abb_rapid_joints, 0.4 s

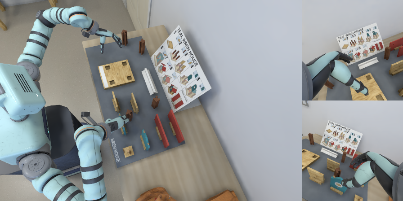R joints 97 80 -34 126 -121 102 -124, 459 -142 277, 4 45 -89, 100 -8 0, 48, tips 13 9 104, 18 70 105, 4 70 105. L joints 87 85 -32 110 -116 93 -141, 535 224 274, 5 -46 -89, -100 -10 0, 81, tips 13 10 103, 18 -89 104, 3 -89 105. Torso joints 145. Base. Camera 463 -379 1044, 20 33 -92, 94 -34 9
T_ROB_R: MoveAbsJ [97.4,80.4,-34.2,126.4,-120.8,102.3,-123.9], vmax, fine, tool0;
T_ROB_R: g_MoveTo 48.5;
T_ROB_R: Set_thumb [12.7,8.8,104.5];
T_ROB_R: Set_index [17.7,69.8,105.2];
T_ROB_R: Set_middle [3.6,69.9,105.3];
T_ROB_L: MoveAbsJ [87.2,85.2,-32.3,110.3,-115.8,92.9,-141.5], vmax, fine, tool0;
T_ROB_L: g_MoveTo 80.6;
T_ROB_L: Set_thumb [12.8,10.1,103.4];
T_ROB_L: Set_index [17.8,-88.6,104.4];
T_ROB_L: Set_middle [3.4,-89.4,105.2];
Set_torso [145.3];
Set_base [0.0,0.0,0.0];

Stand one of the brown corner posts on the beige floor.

T_ROB_R: g_MoveTo 48.4;
T_ROB_R: Set_thumb [12.8,8.7,104.9];
T_ROB_R: Set_index [17.6,70.1,105.3];
T_ROB_R: Set_middle [3.6,69.5,104.6];
T_ROB_L: MoveAbsJ [78.7,84.5,-31.6,104.7,-118.0,82.8,-136.8], vmax, fine, tool0;
T_ROB_L: g_MoveTo 59.8;
T_ROB_L: Set_thumb [13.0,-11.3,106.0];
T_ROB_L: Set_index [17.7,-74.3,106.9];
T_ROB_L: Set_middle [3.4,-82.0,105.2];
Set_base [-0.2,0.1,0.0];
